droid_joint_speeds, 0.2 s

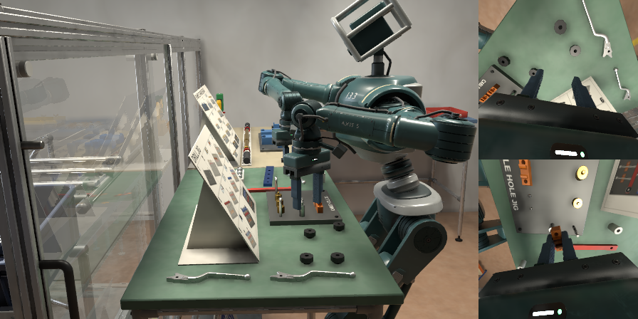R joints 103 16 -96 120 -80 82 -3, 301 0 116, 1 0 -100, 96 27 1, 15. L joints 84 97 -74 127 96 -97 -21, 297 403 133, 0 0 -100, 79 61 0, 56. Torso joints 369. Base. Camera 427 1428 493, 3 -97 -24, -100 -2 -4

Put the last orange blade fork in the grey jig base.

[-0.03, -0.55, -0.04, 0.18, -0.14, -0.19, 1.12, 1.00, 0.00, 0.00, 0.00, 0.00, 0.00, 0.00, 0.00, 0.49, 0.001, 0.000, 0.000, 0.00]
